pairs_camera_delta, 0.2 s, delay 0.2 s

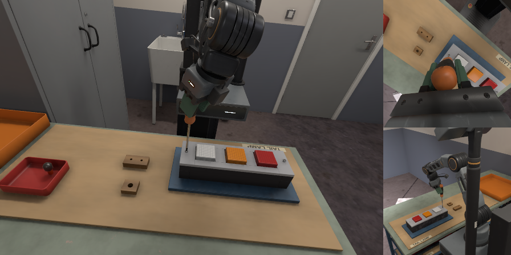R 6 -51 456, -34 56 76, 72 -36 59, 33. Base. Camera 461, 8 -81 -58

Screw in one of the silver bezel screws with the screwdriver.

position x=-6 y=+1 z=-2 rotation rx=-4.0 ry=+29.7 rz=+21.6 grip=-33 | base forward=+0 left=+0 turn_left=+0.0
